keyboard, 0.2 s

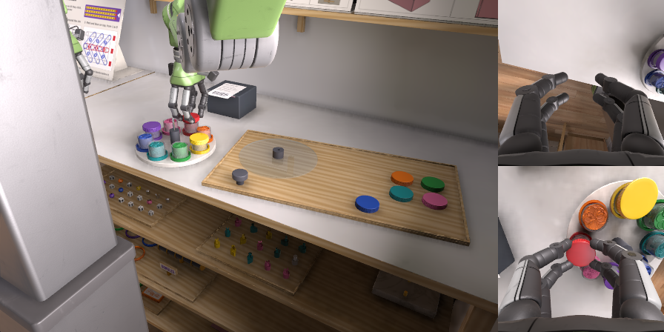R -156 413 949, 0 100 0, -43 0 -90, 25, tips 19 -20 145, 18 21 145, -18 21 145, -18 -21 145. L -463 342 950, 0 100 0, 96 0 -29, 40, tips 18 28 147, 18 -28 147, -18 -28 146, -18 28 147. Base. Camera 1277, 0 52 86, 100 -1 0

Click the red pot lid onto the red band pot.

R> f7 w1 x15
